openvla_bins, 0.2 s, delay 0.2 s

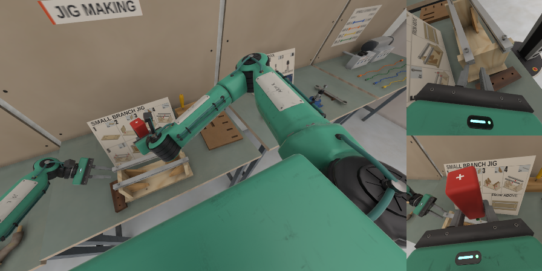R -244 3 578, -62 -15 77, 70 -53 47, 43. L -450 179 667, 79 23 58, 0 93 -37, 25. Base. Camera 766, 0 -61 -79

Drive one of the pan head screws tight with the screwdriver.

101 143 123 123 149 147 74 128 128 128 128 128 128 59 128 128 128
